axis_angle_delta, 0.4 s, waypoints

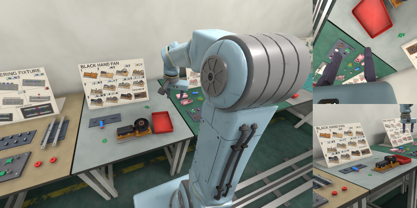R 445 -53 224, 0 -1 -100, 56 83 -1, 49. Base. Camera 20 158 584, 71 -24 -66, -32 -95 0

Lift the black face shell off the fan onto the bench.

position: 1.7 10.1 -3.1; rotation: 0.01 -0.01 -1.00 25.8
base: 0.0 0.0 0.0
